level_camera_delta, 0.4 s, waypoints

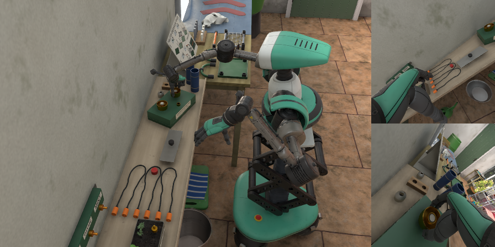R -81 1225 1666, 1 100 1, 31 -2 95, 53, tips 16 7 124, 24 75 125, 7 75 125, -10 43 56, -22 42 51. L 86 981 1004, 0 100 0, 99 0 -15, 96, tips 15 12 123, 21 -106 124, 4 -106 125, -13 -107 122, -28 -104 102. Base. Camera 1316, -1 66 75, 100 2 0

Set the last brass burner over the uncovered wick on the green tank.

R500500500500496500499t500499500i501501500m500501500r500500500l500500500 L500500500 B500500500
